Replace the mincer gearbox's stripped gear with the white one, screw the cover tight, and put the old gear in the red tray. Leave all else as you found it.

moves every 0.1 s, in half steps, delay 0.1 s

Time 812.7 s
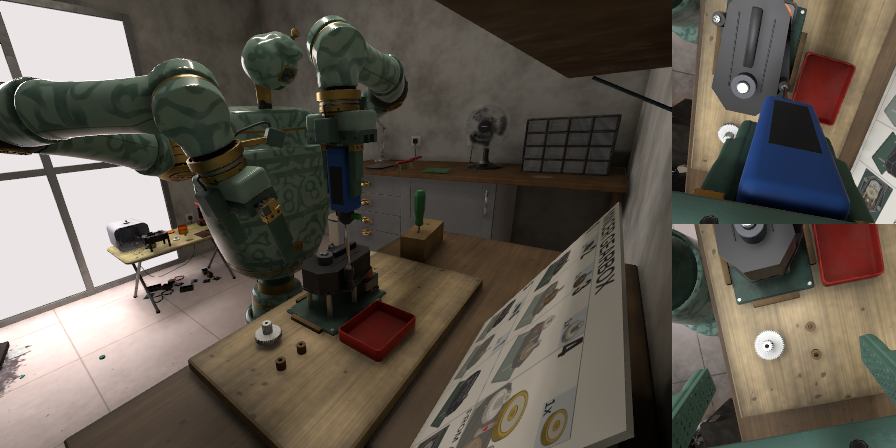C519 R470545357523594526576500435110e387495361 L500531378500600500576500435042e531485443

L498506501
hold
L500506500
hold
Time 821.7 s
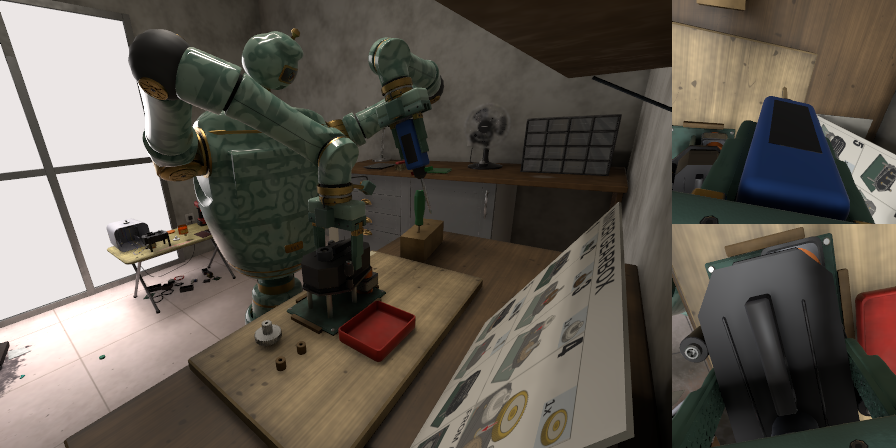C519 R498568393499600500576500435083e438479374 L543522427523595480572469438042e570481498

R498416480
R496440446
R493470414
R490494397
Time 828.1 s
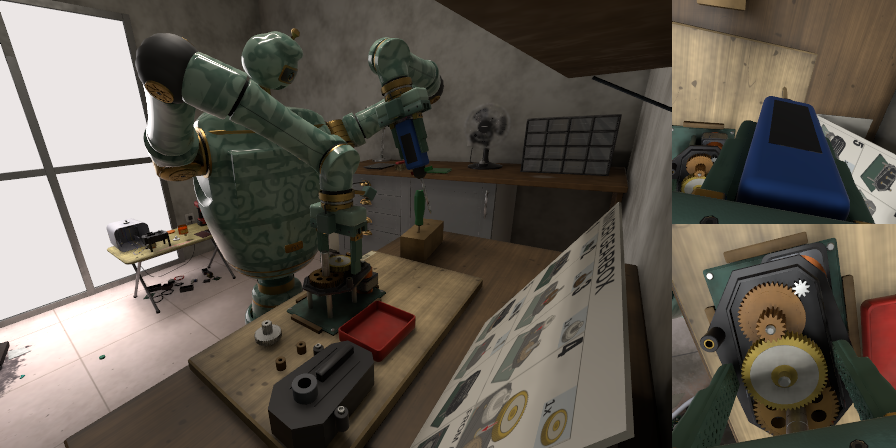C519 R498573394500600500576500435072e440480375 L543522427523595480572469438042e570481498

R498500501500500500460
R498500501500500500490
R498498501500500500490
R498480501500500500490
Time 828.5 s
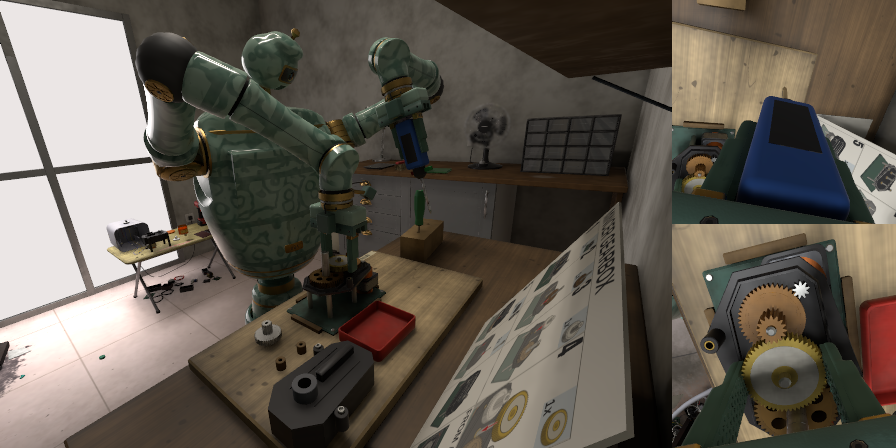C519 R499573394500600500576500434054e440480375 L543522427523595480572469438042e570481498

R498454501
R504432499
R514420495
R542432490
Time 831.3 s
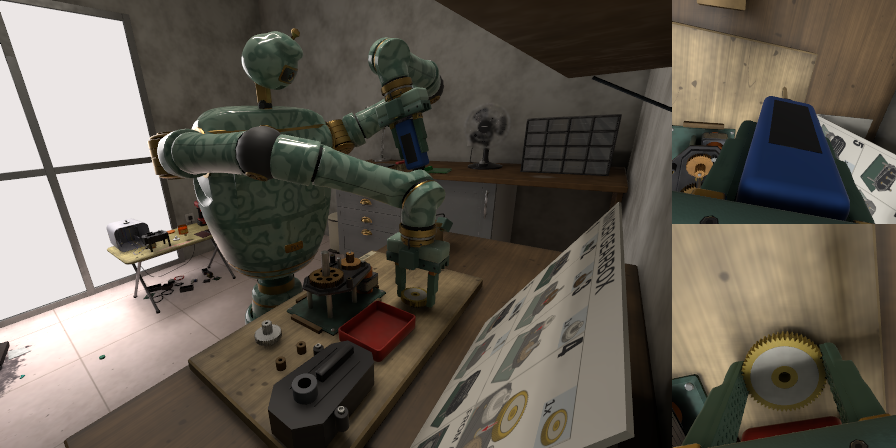C519 R536590386501600500576499434054e466513387 L543522427523595480572469438042e570481498

hold
hold
R498484501
R498456501
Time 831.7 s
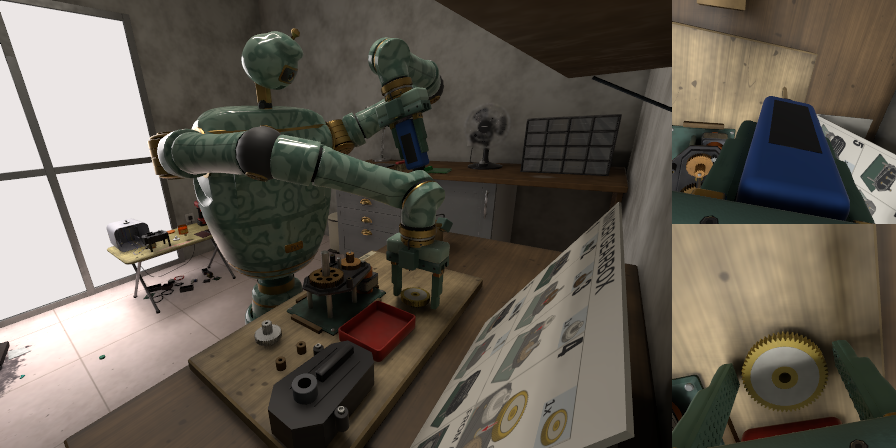C519 R536590386501600500576500434072e466513387 L543522427523595480572469438042e570481498

R498432501
R497418500
R487414507501500502464
R467416516
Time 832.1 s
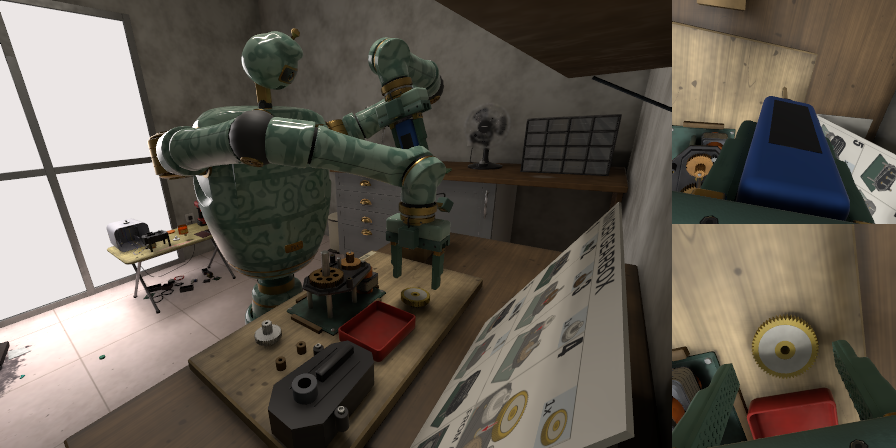C519 R536577386501600500576499435072e465505386 L543522427523595480572469438042e570481498

R444432528
R420460540e441430469
R409478548e442424480
R407486549e447418499
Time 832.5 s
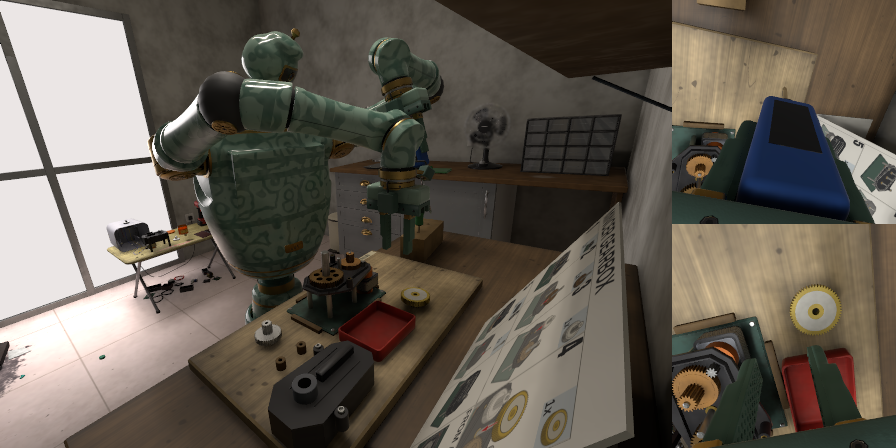C519 R525563392501600500576499435036e455490381 L543522427523595480572469438042e570481498

R417490542e457424512
R433494533e470442517
R458494520e482464513
R481498508
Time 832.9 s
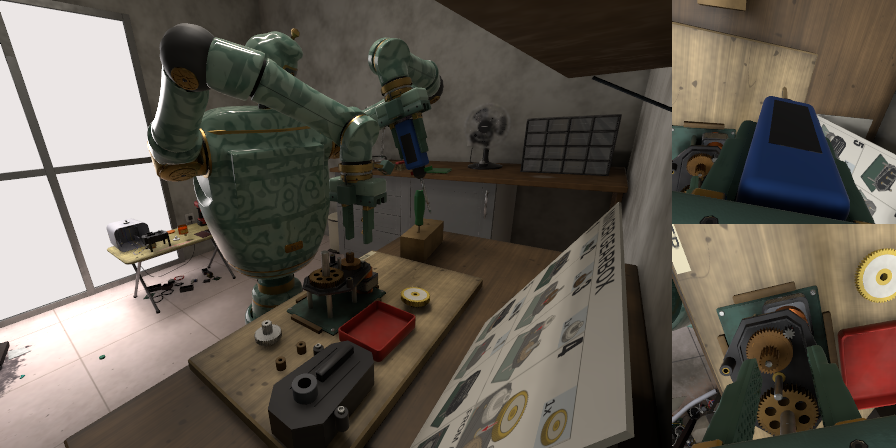C519 R508561401501600499576499435036e445474382 L543522427523595480572469438042e570481498

hold
R498500501501500502500
hold
hold
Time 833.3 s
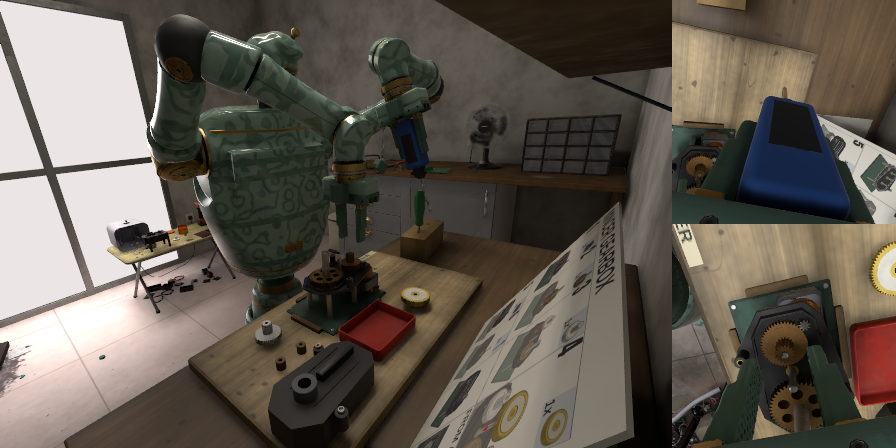C519 R505561402500600500576500434036e444472383 L543522427523595480572469438042e570481498

R496524498
R494550495
R494556495
R496546498
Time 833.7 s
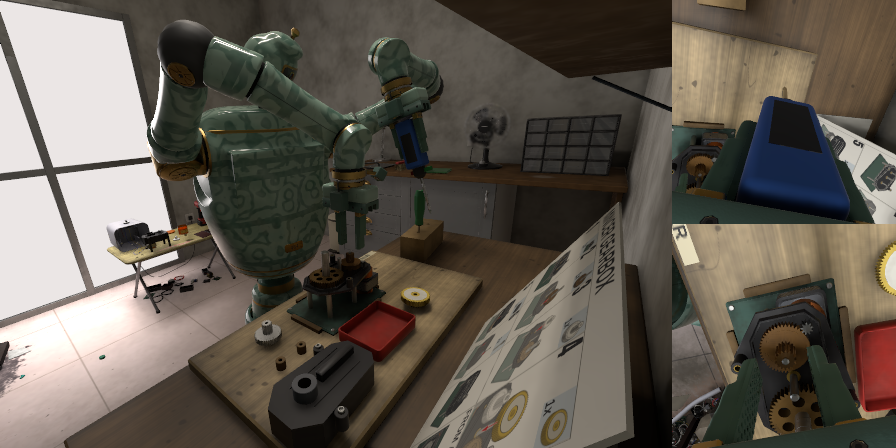C519 R505566402499600500576501434036e445475382 L543522427523595480572469438042e570481498

R497526500
hold
hold
R498498501500498500464
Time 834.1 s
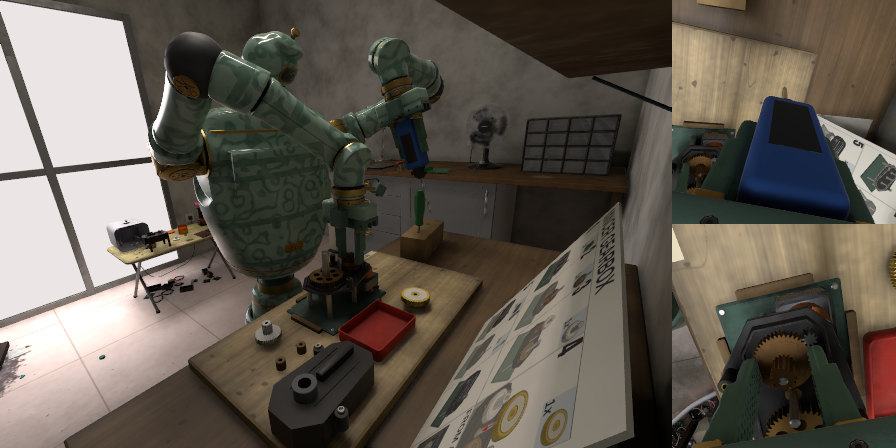C519 R504573401499600500576501434036e447479381 L543522427523595480572469438042e570481498

hold
hold
hold
hold
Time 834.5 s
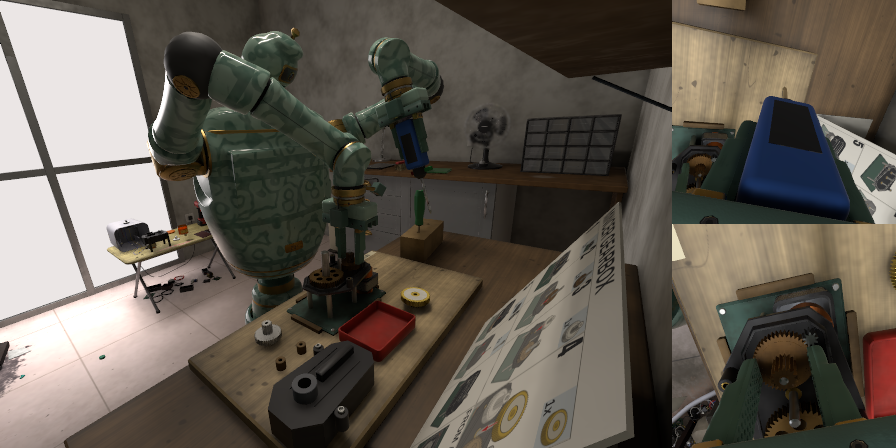C519 R504573401499600500576501435036e447479380 L543522427523595480572469438042e570481498

hold
hold
hold
R500494500
R500474500
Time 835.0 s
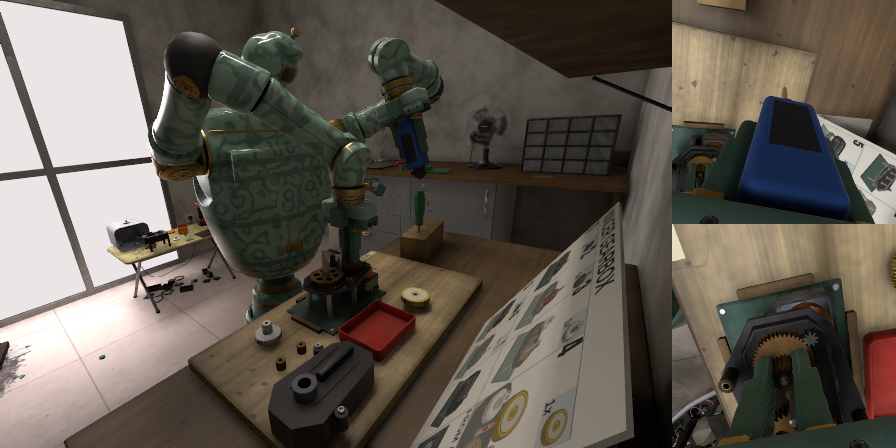C519 R504573401499600500576501435014e447479380 L543522427523595480572469438042e570481498

R502450496
R508436477
R516436454499502498500
R526462430
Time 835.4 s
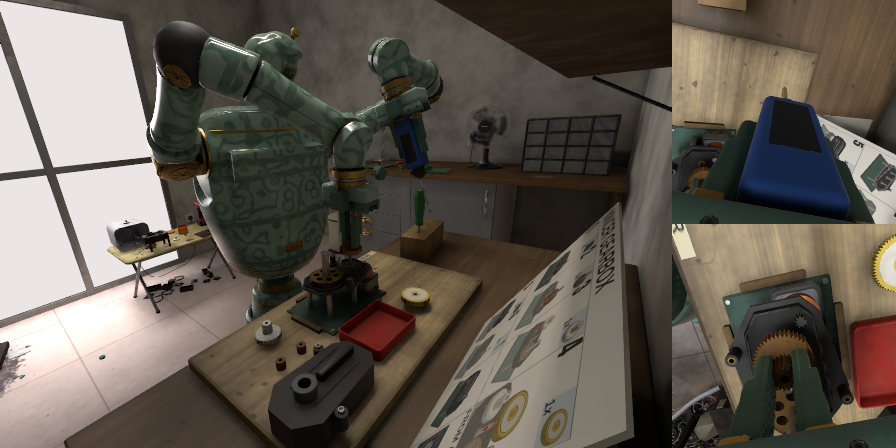C519 R506562398499600501576501435014e444475381 L543522428523595480572469438042e570481498

R529490417
R530504412
R530510412
R529524420
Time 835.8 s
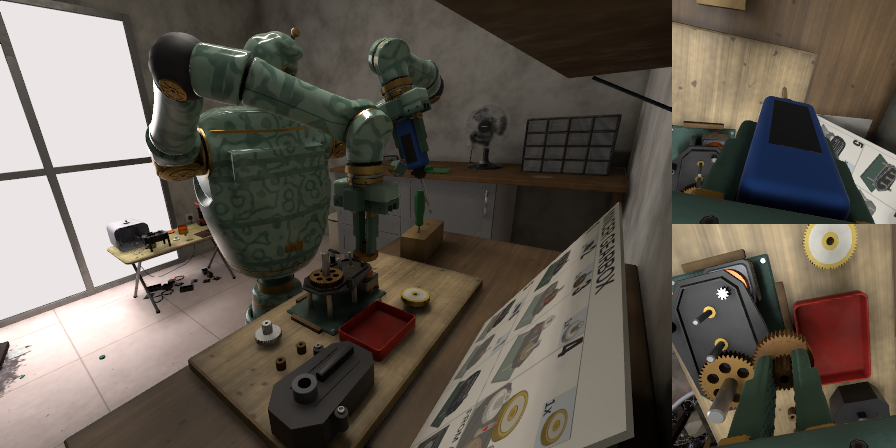C519 R512559380500600501576501435014e443479377 L543522427523595480572469438042e570481498

R524536434e520560483
R514542461e513552483
R506542484
R500524497
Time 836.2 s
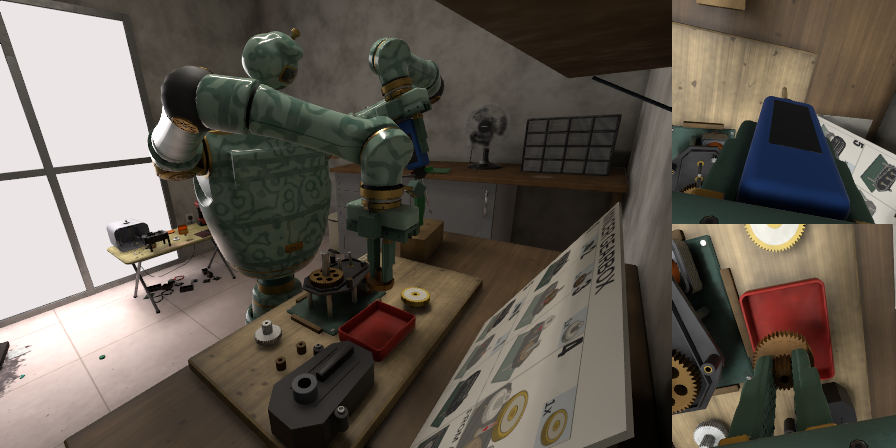C519 R516567368500600501576501435014e447491374 L543522427523595480572469438042e570481498

hold
hold
hold
hold
